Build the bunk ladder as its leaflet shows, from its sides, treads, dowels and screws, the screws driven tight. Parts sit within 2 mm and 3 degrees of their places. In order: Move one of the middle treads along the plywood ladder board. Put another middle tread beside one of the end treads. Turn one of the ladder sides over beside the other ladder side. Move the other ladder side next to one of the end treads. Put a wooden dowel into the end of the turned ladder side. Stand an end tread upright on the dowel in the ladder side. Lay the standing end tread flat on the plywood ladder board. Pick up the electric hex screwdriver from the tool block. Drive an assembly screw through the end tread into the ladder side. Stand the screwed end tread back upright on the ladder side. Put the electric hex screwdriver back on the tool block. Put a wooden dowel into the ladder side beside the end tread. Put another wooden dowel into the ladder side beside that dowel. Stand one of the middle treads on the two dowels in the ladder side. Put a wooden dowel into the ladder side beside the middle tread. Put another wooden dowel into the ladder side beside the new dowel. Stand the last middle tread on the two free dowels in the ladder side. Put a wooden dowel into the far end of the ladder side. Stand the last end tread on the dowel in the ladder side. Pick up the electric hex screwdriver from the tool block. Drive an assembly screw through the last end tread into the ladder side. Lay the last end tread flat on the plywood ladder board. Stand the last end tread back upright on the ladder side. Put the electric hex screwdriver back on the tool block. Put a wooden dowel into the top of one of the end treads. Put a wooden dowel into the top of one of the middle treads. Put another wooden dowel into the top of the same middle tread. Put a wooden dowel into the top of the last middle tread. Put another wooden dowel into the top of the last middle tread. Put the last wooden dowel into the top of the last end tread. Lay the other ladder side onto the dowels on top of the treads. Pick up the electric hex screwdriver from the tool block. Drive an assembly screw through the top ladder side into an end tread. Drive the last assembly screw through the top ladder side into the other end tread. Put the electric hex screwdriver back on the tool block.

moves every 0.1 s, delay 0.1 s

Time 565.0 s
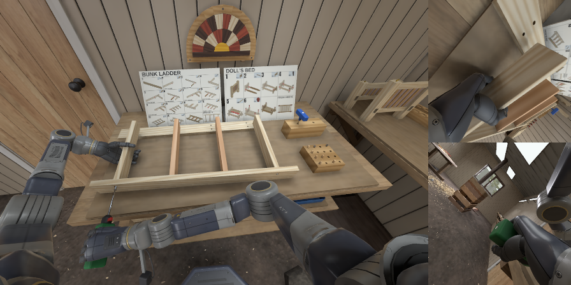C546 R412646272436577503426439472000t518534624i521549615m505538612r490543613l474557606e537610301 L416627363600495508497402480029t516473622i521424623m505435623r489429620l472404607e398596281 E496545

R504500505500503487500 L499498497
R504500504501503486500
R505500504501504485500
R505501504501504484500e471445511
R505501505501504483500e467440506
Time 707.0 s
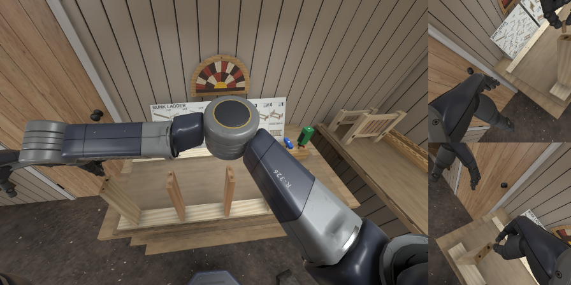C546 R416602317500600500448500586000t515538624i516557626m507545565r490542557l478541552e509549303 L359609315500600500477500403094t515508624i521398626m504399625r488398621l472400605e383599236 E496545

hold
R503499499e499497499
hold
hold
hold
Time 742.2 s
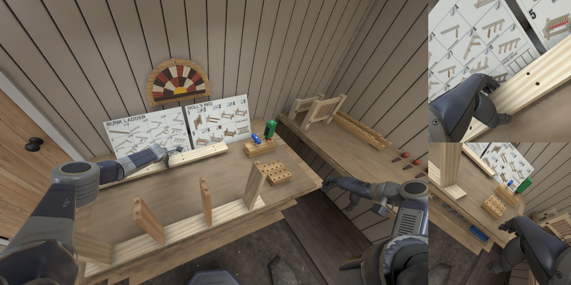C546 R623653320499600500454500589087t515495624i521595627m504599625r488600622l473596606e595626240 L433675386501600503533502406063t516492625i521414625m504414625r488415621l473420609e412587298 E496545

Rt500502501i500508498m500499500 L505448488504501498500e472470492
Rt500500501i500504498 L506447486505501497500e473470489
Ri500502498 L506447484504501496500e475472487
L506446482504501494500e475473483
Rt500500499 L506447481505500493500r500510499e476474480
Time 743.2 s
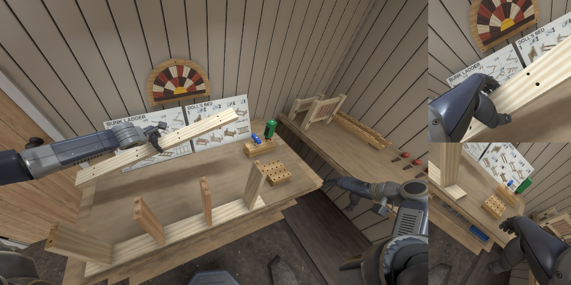C546 R623653320499600500454500589088t515495624i521598625m504599625r488599622l473597606e595626241 L440623369525595520533511406063t515492625i520414625m504414625r488415621l473420609e384560276 E496545

L505455475508502483500e480496462
L506457475508502483500e484498464
L506461476508502483500e486501464
L506464478508503483500e488504465
L505467479507503482500e491506467
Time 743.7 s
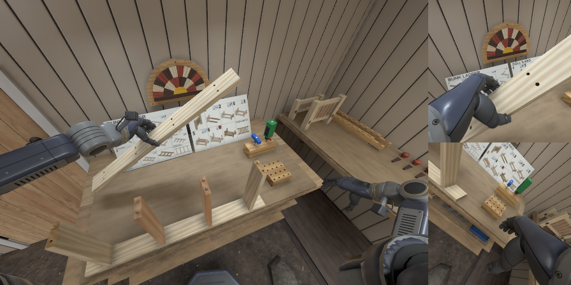C546 R623653321499600500454500589088t515495624i521598625m504599625r488599622l473597606e595626241 L445602358553578532533515407063t514492625i520414625m504414625r488415621l473420609e376560256 E496545

Re501500501 L505468479507502482500e493508469
L506469478507502483500e494508469
L506469478507502483500e496510472
L506470479507502483500e497511473
L507470479508502483500e499511475
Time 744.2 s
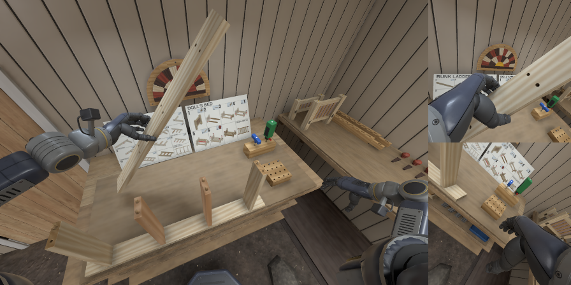C546 R623653321499600500454500589088t515495624i521598625m504599625r488599622l473597606e596626241 L449582346578549538535516408063t514492625i520415625m504414625r488414621l473420609e373565240 E496545

R500498499 L507471479507502483500
R499496499 L507470480507503483500
R495487497501500500500 L507471480507502483500
R492475495502500500500 L508471480508502483500
R488462493503500500500 L508470480508502482500t508437474
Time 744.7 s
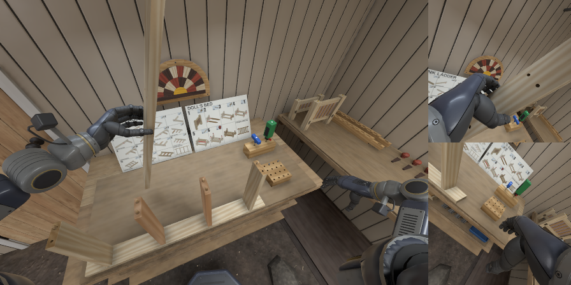C546 R621646320499600502454498589088t515495624i521598625m504599625r488599622l473597606e595626241 L454566336590517540537518409063t513492625i520415625m504414625r488414621l473420609e374574228 E496545

R485453493503501500500 L508471481507502483500
R483449492503501500500 L509471481507502483500
R483450492504500500500e513491500 L509472481507502483500
R483450492504500500500e516489501 L509475483507502483500
R484449492503501501500e518486504 L509478484508502483500t509437474r500510500
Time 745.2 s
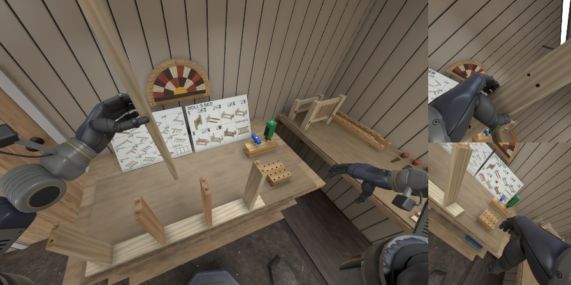C546 R613621317500600508455493589088t515495624i521598625m504599625r488599622l473597606e601622241 L458552328592486537540517410063t513492625i520415625m504414625r488414621l473420609e383600228 E496545

R483450494504500501500e519483506 L509480485508501483500
R482450496505500501500 L510482485507501483500
R481450498505501501500 L510484486507502483500
R481451499505501502500 L510485487508502483500
R480452500505501503500 L509489488508502483500
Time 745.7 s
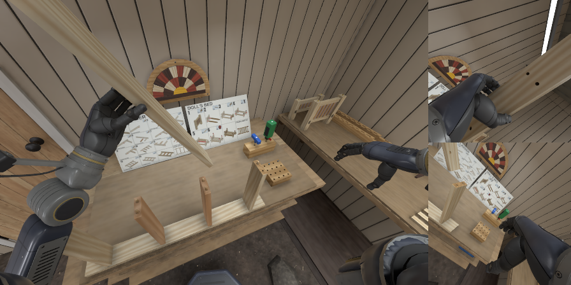C546 R602594316499599517457485589088t515495624i521598625m504599625r488599622l473597606e611612246 L462541320583453531543517411063t515493625i520415625m504415625r487415622l473420609e407627234 E496545

R480452502506501503500e519472515 L509492489508502483500
R479452506507501503500e521468507 L509494490507502483500
R477454509508501504500e519466505 L509494490507502483500
R475458513508501506500e513472512 L508495490507501483500
R473461517507501508500e508477521 L508496491507501484500
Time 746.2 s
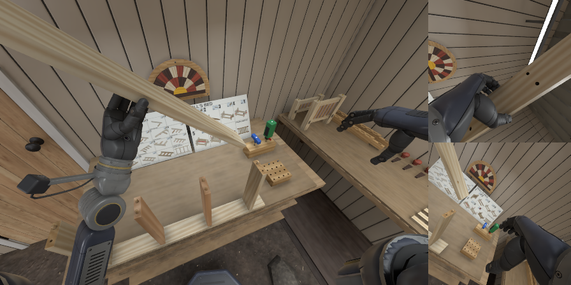C546 R590569321493595529460471587088t515495624i521598625m504599625r488599622l473597606e621595252 L467537315563425520545515412063t516493625i520415625m504415625r487415622l473420609e431637233 E496545

R469466522506500510500e504482526 L508497491508502484500
R465472524505499511500 L509500492508502484500
R460479520501498512500 L508504491507502483500
R457483512497497512500 L508508490507502483500
R454486501492495509500 L507514489507502483500
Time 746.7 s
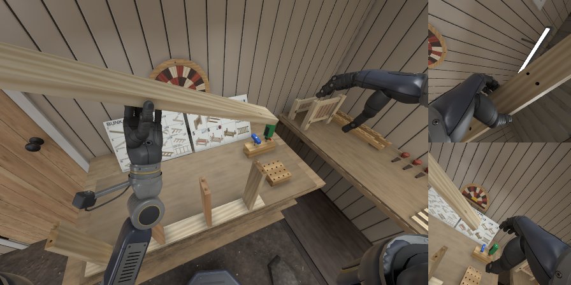C546 R570555332473591532465460585088t515495624i521598625m504599625r488599622l473597606e621586267 L471538311538408507547512413063t516493625i520415625m504415625r487415622l473420609e441639233 E496545

R452488490489494505500e499471524 L507520488507502483500e496500502
R451493482488495501500e499467521 L504528487507502484500e489499503
R451499478487496497500e496466521 L503536487506502486500m500520496r501509499e485499504
R452508479488498494500e493468522 L501544487505502487500e483498505
R454517482490499492500e490471522 L500548488504502488500e485497505
